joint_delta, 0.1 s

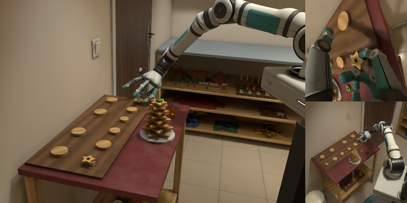R joints 60 74 59 -128 -56 -83, 545 -515 39, 60 27 -75, -80 28 -53, 77, tips 0 -93 146, 25 -8 148, -12 -17 93, -15 21 148, -86 -28 147. Torso joints 793. Base. Camera 684 790 566, -14 -91 -38, -99 14 4

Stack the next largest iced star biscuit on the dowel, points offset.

R500500500500500500496i493502500m500500500r505493500l500500500
